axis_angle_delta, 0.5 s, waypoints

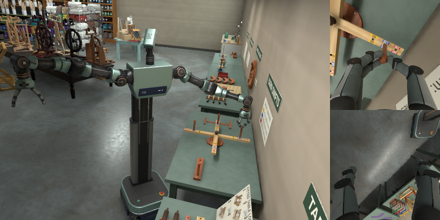R 261 -810 596, 0 0 -100, 0 100 0, 126, tips 0 -75 146, 12 74 147, -12 74 147. L 384 728 212, 0 0 -100, 30 95 0, 10, tips 0 13 144, 12 -12 145, -12 -15 146. Base. Camera 1659 -660 1170, -81 40 -43, 43 90 5

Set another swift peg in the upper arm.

right position: 0.1 0.0 0.0
left position: 0.1 0.0 -0.8; gripper: 0.0; thumb: 0.0 -2.7 -1.6; index: 0.0 2.0 -1.0; middle: 0.0 2.3 -1.1
base: 0.0 0.0 0.0
